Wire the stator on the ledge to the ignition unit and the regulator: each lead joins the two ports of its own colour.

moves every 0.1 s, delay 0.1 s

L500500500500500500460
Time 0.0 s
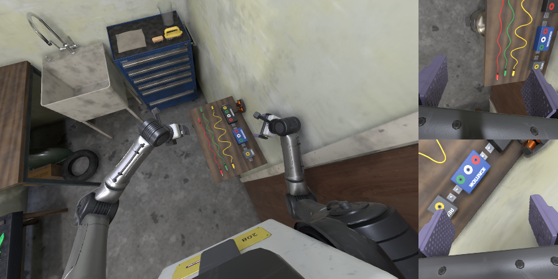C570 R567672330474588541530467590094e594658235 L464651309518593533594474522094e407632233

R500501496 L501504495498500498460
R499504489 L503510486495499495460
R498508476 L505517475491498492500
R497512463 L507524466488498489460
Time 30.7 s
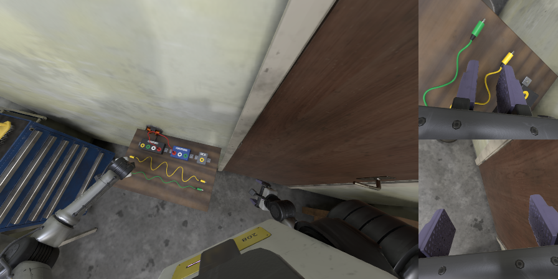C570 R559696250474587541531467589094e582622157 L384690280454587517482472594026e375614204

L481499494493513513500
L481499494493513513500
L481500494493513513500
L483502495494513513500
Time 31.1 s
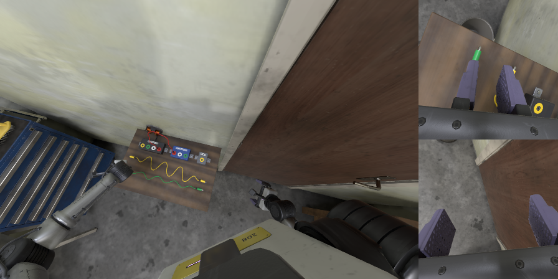C570 R559696250474587541531467589094e582622157 L375689277441578519507482598026e374612204

L486505496494513513500
L491509498494512513500
L495514500494511512500
L498515500494510510500e506506509
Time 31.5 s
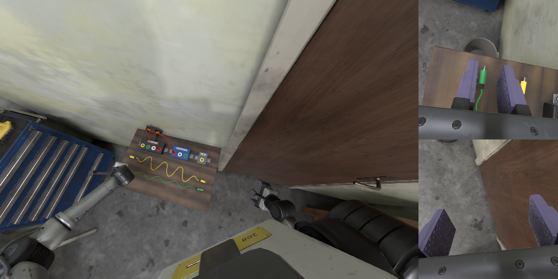C570 R559696250474587541531467589094e582622157 L371693276431568524527494596026e375613205

L500511500496507507500
L500506501498504504500
hold
hold
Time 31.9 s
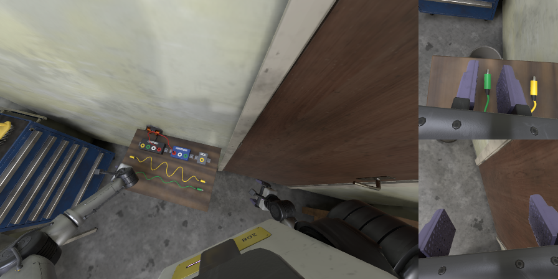C570 R559696250474587541531467589094e582622157 L371697276428564526534500594026e377615207

hold
L500505501501498503500
L501511502502495507500
L503518504503493511500
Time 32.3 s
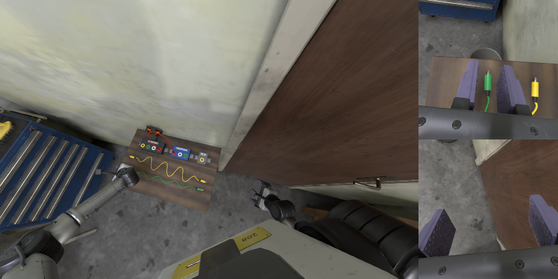C570 R559696250474587541531467589094e582622157 L371699276424560525531500595026e379618209

L503521504504492512500
L502523503502494508500
L502521502501497504500
L501515501
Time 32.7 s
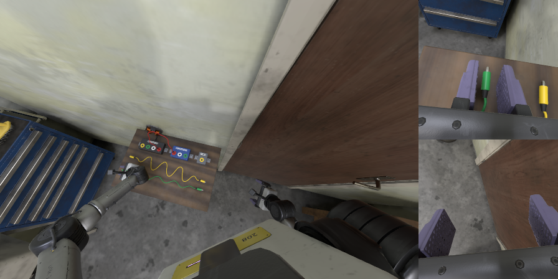C570 R559696250474587541531467589094e582622157 L371708278416550520523500597026e388627215

L500509500
L499504500
hold
hold
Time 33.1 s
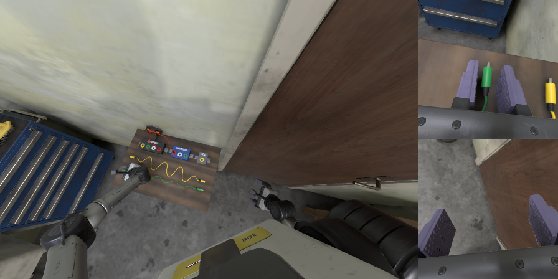C570 R559696250474587541531467589094e582622157 L372710278415550520523500597026e390628216

L499502500500500500474
hold
hold
hold
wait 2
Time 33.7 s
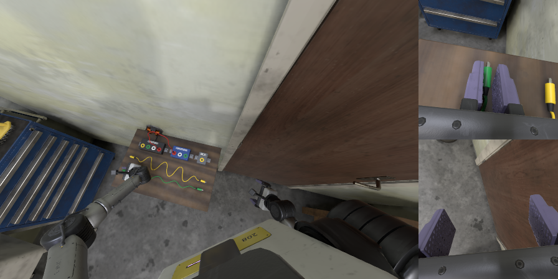C570 R559696250474587541531467589094e582622157 L372710278415549520523500597011e390628216

L500501500500500499500
L500496499501499497500
L500489499503497495500
L499479500505494493500
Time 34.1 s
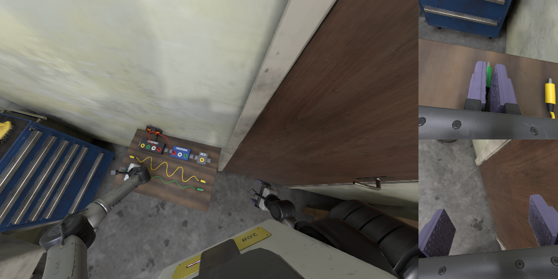C570 R559696250474587541531467589094e582622157 L372709278416551520522499597010e389628215

L500473501506492490500
L502474502507490488500
L505480503507490488500
L509488506508489488500
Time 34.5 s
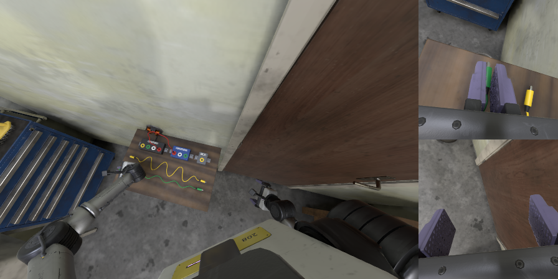C570 R559696250474587541531467589094e582622157 L372699278423562515509487599010e382621211

L511494508508489487500e497496501
L511498509508489486500
L511498510508489486500
L512498510509488486500
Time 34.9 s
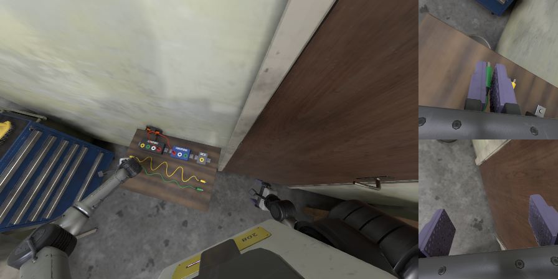C570 R559696250474587541531467589094e582622157 L377696281434574511490476597010e381620211

L513498510509488486500
L513498510509489486500
L512498511508489486500
L512497511508489486500
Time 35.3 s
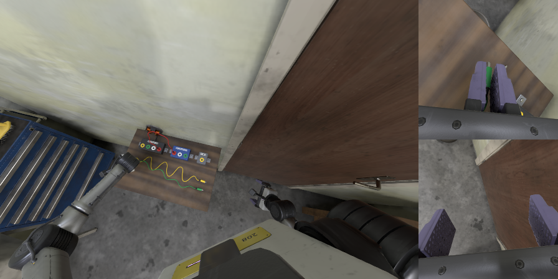C570 R559696250474587541531467589094e582622157 L382695286448585511468468589010e382621211

L512497511509489486500
L513497511509489486500
L513497511508489486500
L513497512508489486500
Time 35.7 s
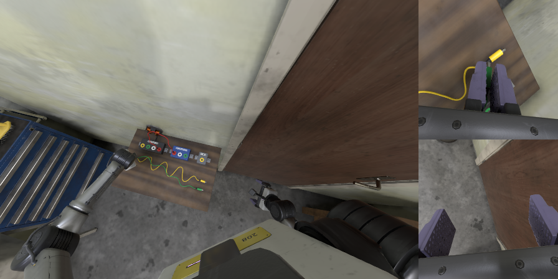C570 R559696249474588541531467589094e582622157 L387694290464592515447467578010e383622210

L512497511509488486500
L512497511509488486500
L512496511509489486500
L512496512509489486500
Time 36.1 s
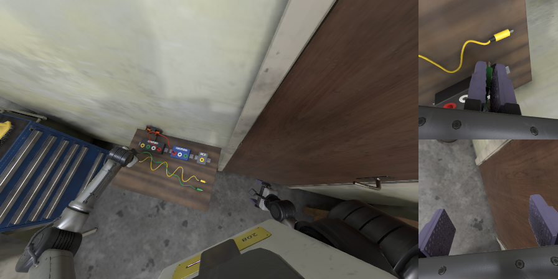C570 R559696250474587541531467589094e582622157 L392692295480596522429471564010e384624209

L512496511508489486500
L512496511508489487500
L512495512509489487500
L512496512509489486500
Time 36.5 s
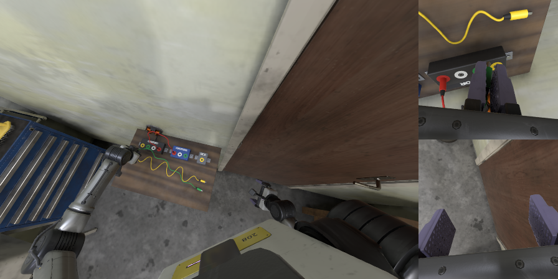C570 R559696250474587541531467589094e582622157 L397691300495595531415479548010e385626208

L512499513508489486500
L510505516508489487500e508507503
L509511518508489487500
L506515517507491490500
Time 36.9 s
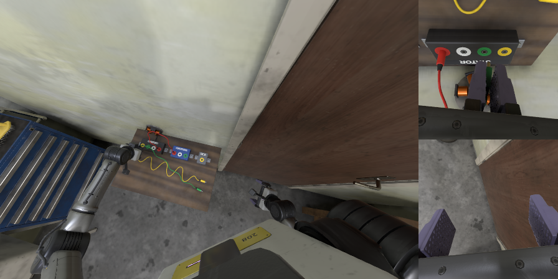C570 R559696250474587541531467589094e582622157 L402691306507590543405493532010e389630208

L504517513505494493500
L502513507503497496500
L501508502
L500504500
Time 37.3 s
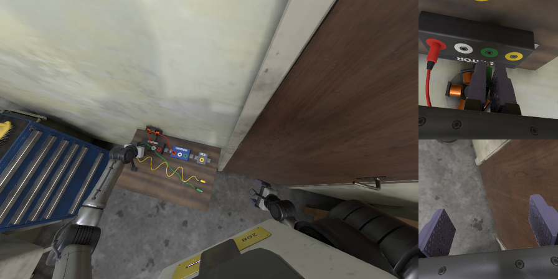C570 R559696250474587541531467589094e582622157 L404697311512586549403500524010e392633210

hold
hold
hold
L499503500
L499506500
